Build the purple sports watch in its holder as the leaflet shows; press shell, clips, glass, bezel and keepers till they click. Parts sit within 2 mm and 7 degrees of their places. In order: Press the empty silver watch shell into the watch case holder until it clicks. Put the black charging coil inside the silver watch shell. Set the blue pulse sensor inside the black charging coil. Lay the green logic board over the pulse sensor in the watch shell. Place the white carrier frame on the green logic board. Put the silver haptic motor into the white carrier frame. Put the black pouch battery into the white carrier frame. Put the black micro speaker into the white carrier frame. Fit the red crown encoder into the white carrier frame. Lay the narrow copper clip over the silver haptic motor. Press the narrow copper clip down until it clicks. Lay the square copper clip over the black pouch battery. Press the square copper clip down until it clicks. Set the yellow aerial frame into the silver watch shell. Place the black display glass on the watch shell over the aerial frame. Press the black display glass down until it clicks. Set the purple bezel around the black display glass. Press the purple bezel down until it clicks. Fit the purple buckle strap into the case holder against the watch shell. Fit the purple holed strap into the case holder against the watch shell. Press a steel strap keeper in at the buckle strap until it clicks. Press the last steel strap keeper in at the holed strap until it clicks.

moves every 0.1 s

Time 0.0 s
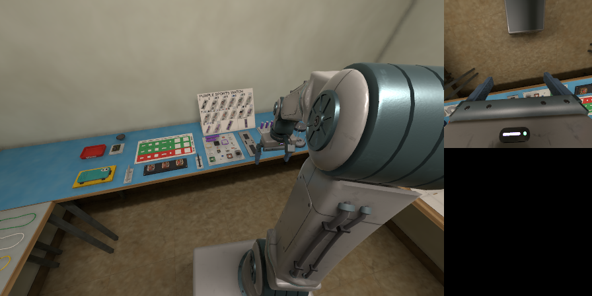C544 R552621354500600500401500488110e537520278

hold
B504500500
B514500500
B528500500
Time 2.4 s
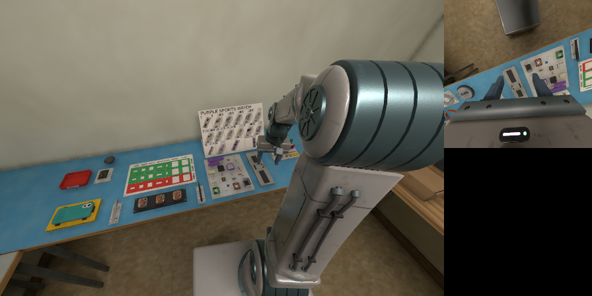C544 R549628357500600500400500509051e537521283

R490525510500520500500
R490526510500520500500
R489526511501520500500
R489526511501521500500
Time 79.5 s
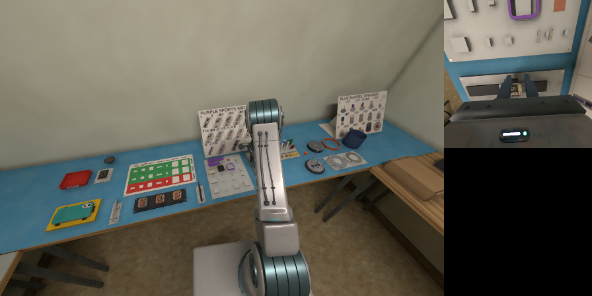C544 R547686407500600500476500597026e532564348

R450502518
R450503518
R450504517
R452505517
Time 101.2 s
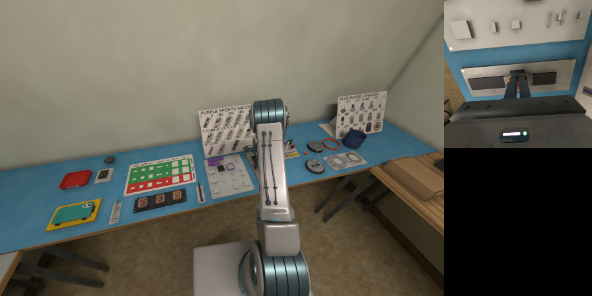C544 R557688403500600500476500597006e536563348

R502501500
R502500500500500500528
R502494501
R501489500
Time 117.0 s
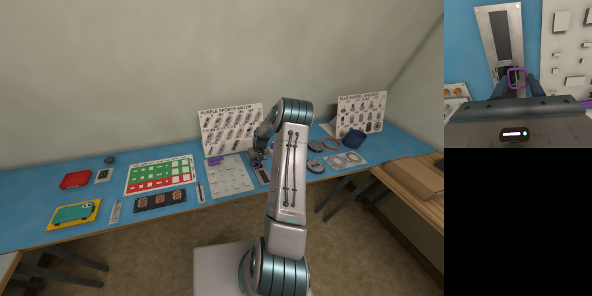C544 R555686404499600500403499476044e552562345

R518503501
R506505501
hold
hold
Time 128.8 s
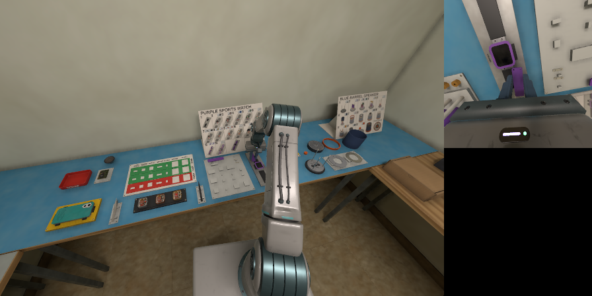C544 R553686416500600500401500487021e549569350

R515504502500488500500
hold
hold
hold
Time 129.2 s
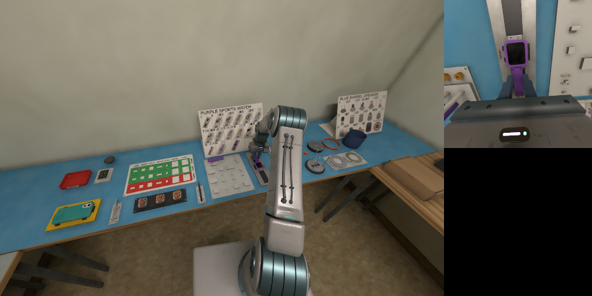C544 R557687417500600500403500477021e552570350

R500503500
R499505500
R499506500
R499504500
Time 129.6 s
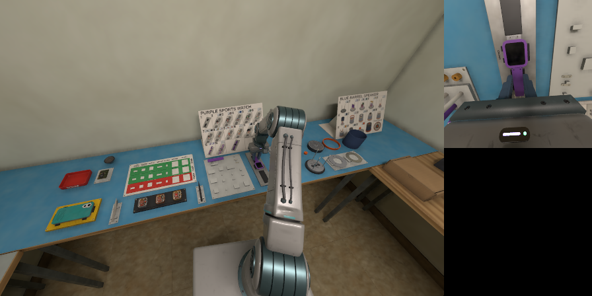C544 R557688417500600500403500477021e552571351

R500503500
R500503500
hold
hold
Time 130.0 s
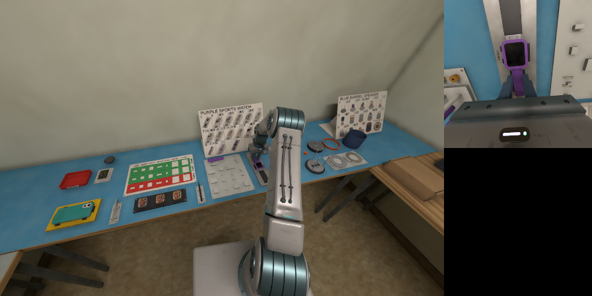C544 R556690417500600500403500477021e552572351

hold
R500500500500500500504
hold
hold
hold
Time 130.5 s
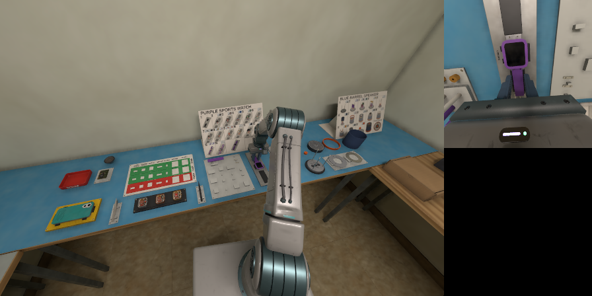C544 R556690417500600500403500477025e552572351

R500495499
R500486499
R500483500
R500490500
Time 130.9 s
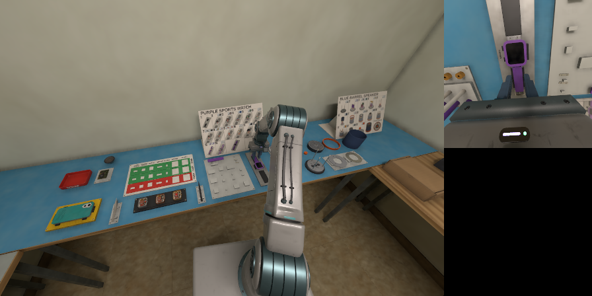C544 R556685417500600500403500477025e552569350

hold
hold
hold
R490500500500492500503
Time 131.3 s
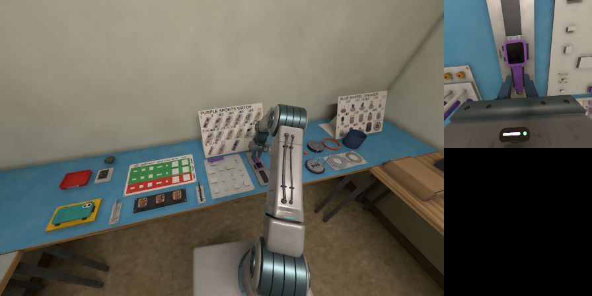C544 R556685417500600500403500476025e552569350

R479501500500484500500
R471501500500480500500
R469501500500480500500
R469501500500479500500
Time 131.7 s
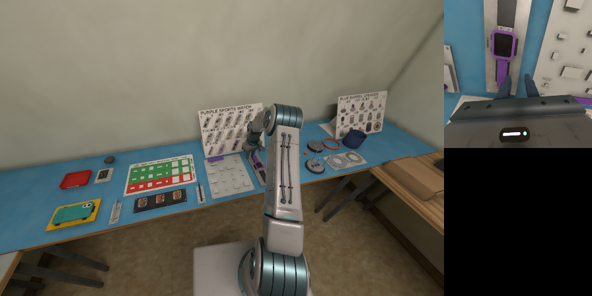C544 R545685417500600500413500450028e548569350

R468501500500480500500
R468502500500480500500
R468502500500480500500
R469501500500480500500
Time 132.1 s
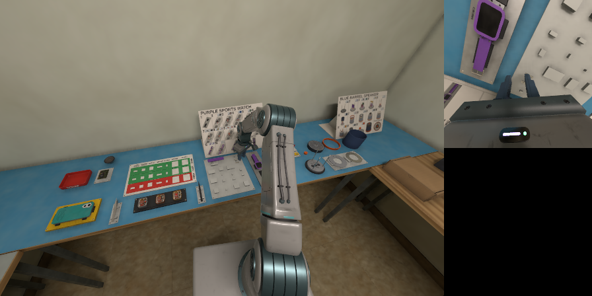C544 R532686417500600500431500428028e544570351

R468500500500480500500
R468501500500480500500
R469502500500480500500
R469502499500480500500
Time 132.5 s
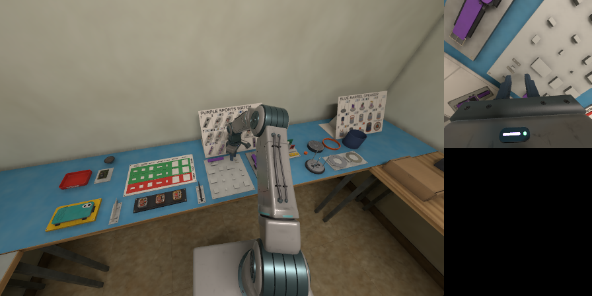C544 R519686417500600500455500411028e539571352

R469501499500480500500
R468501500500480500500
R468501501500480500500
R468501500500480500500
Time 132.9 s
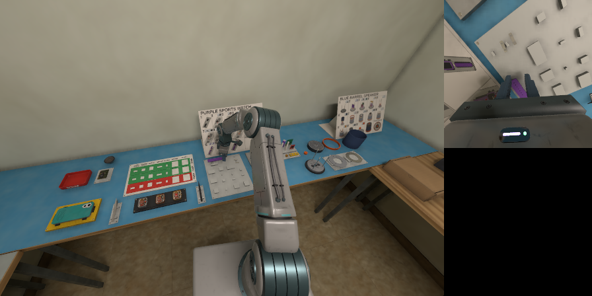C544 R507687417500600499478500402028e534573353

R469501500500481500500
R469501500500480500500
R469501500500480500500
R471501499500480500500
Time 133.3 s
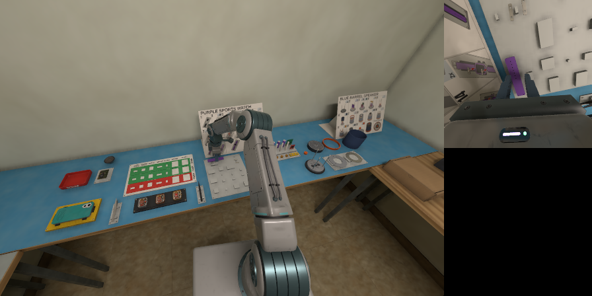C544 R495687417501600499507499400028e528577355

R475501499500482500500
R485500500500488500500
hold
hold
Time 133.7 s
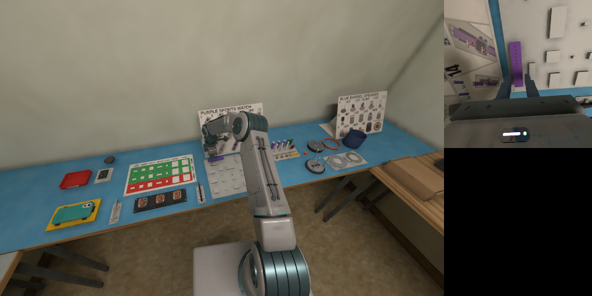C544 R488687417501600499524499403028e525579355

hold
R500500500
R500501500
R499505500
R499508500500500501500
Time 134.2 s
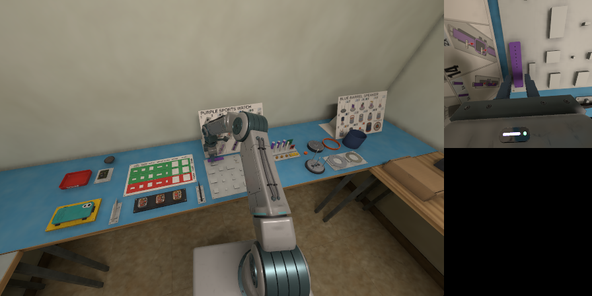C544 R487688417501600500524499403028e525579355

R499508500
R501504500
R500502499
hold
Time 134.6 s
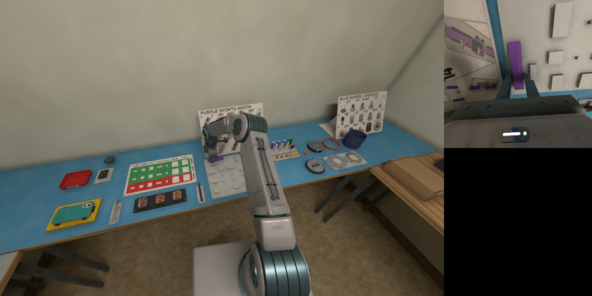C544 R487690417500600500524500403028e525581356

R500500500500500500490
hold
hold
hold
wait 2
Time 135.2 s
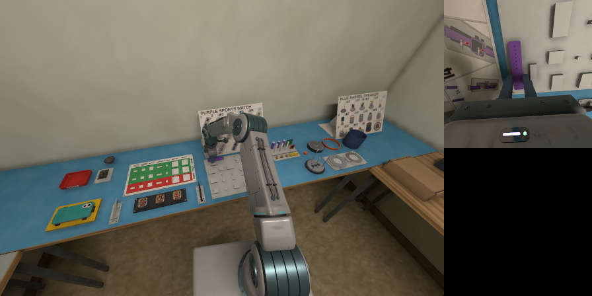C544 R487690417500600500524500403021e525581356

R500493500
R500488500
R500489500
hold
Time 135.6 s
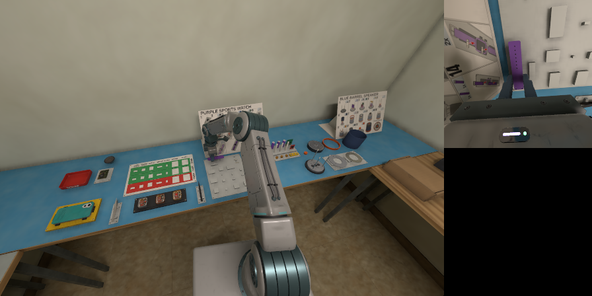C544 R487687417500600500524500403021e526579355

hold
hold
R511499496500508500500
R523499492500516500500
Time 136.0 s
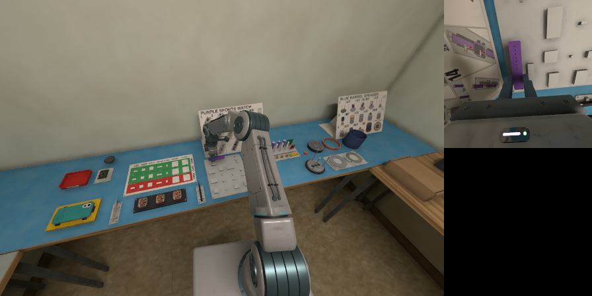C544 R490687416500600500517500402021e527578355

R532498489500520500500
R533498489500520500500e518484494
R534499488500520500500
R535499488499520500500
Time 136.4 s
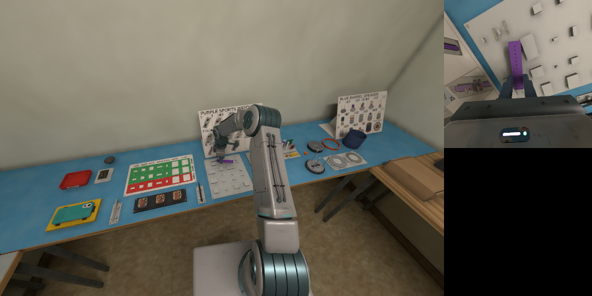C544 R502687412500600500492500400021e533571352

R535498488499520500500
R535498488500520500500
R535499488500519500500
R535499488500519500500
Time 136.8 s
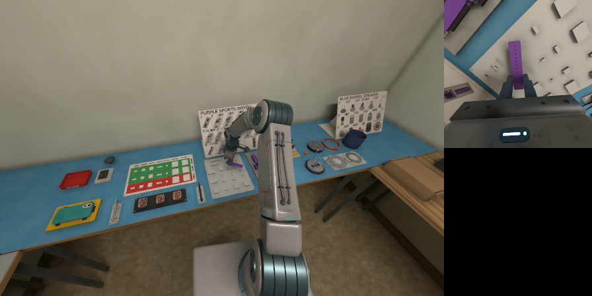C544 R518686406499600500462499408021e539565349

R534499488499520500500
R534498488499520499500
R535499488500520499500
R535500489500520500500
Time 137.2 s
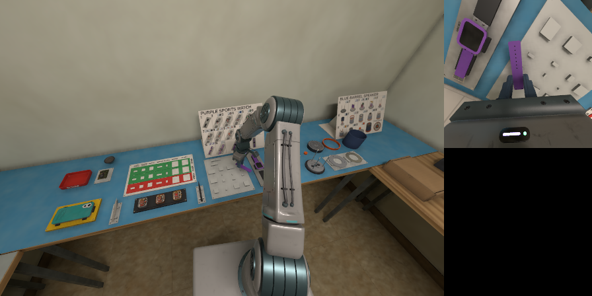C544 R530686402500600499440499420021e544561345

R535500489500520500500
R535500488500520500500
R534499488500520500500
R534500488500520500500
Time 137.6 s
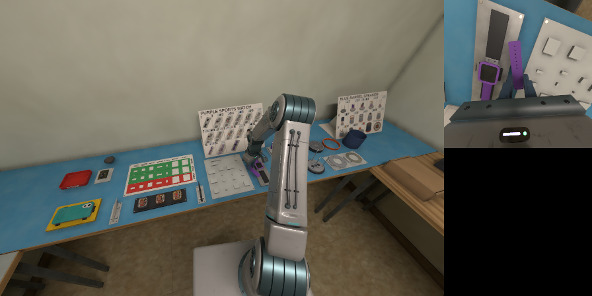C544 R546685396499600500417499444021e550558343

R535500488500519500500
R534500488500519500500
R532502489500520500500
R527505491500519500500
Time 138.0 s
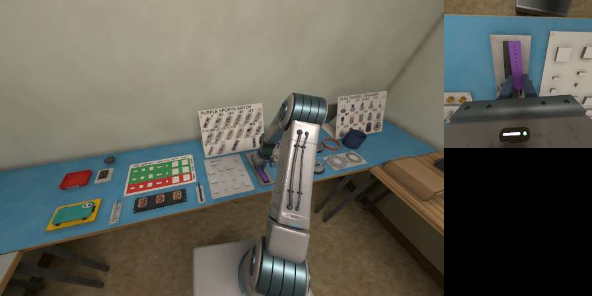C544 R560686392499600500405499469021e555556340

R517504495500512500500
hold
hold
hold
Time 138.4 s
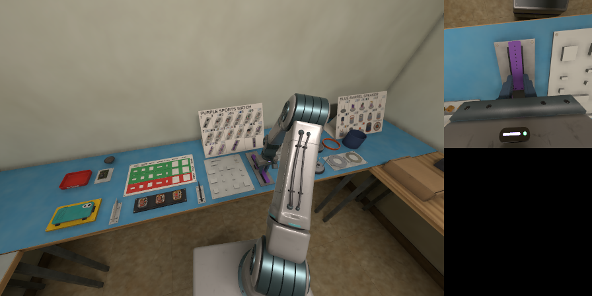C544 R563687391499600500403499476021e557556340

R500500500
hold
R500503499
R501506499
R501507500
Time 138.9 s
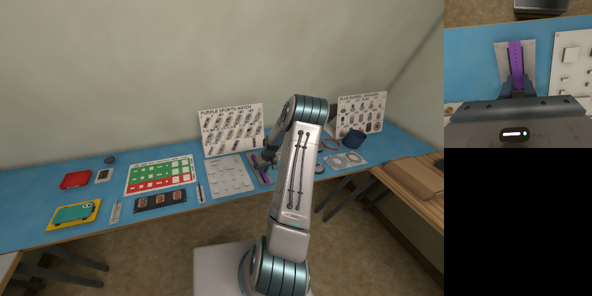C544 R563688391499600500403499476021e557557340

R501504501
R500503500
R500503500
hold
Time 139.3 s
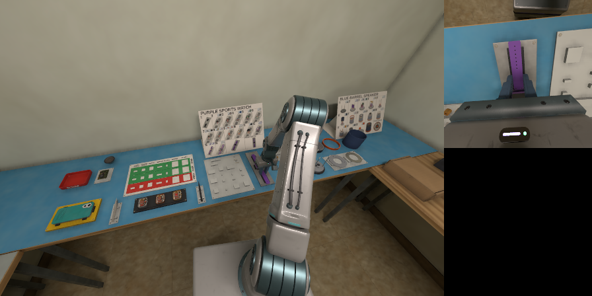C544 R563690391499600500403499476021e557558341

hold
hold
R500500500500500500504
hold
hold
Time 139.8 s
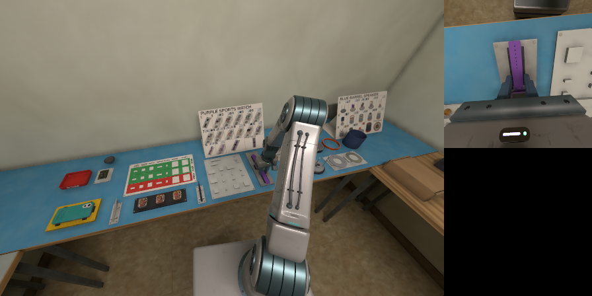C544 R563690391499600500403499476025e557558341

hold
R500498500
R500490500
R500482499
R500485499
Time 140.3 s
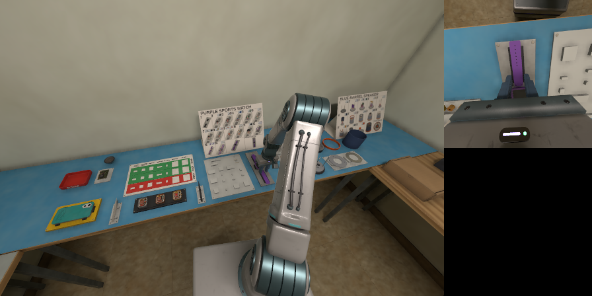C544 R563685391499600500403500476025e557556339

hold
hold
hold
R484501511500501500505
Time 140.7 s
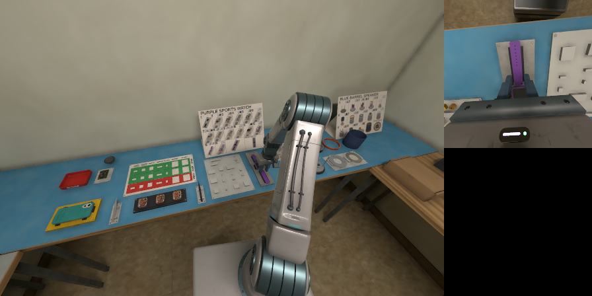C544 R563685391499600500403499476025e556555339

R468502522500502500500
R455503530
R452503532500502500500
R451504533500502500500
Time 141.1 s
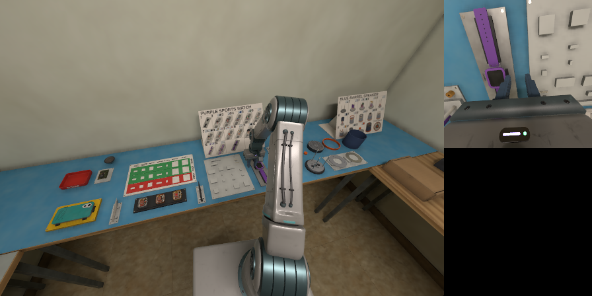C544 R547686401499600500402499478030e547560345

R451506533500502500500
R455507530
R462506526500501500500
R477504516500501500500
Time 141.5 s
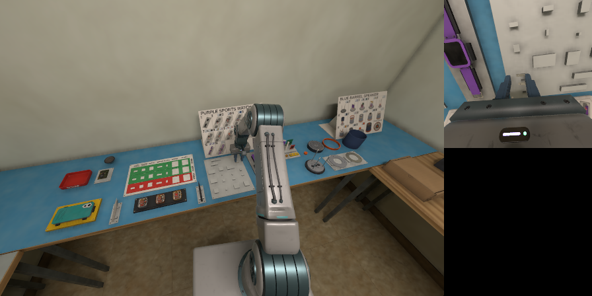C544 R528689415500600499402500480030e535568351

R491501506
hold
hold
hold
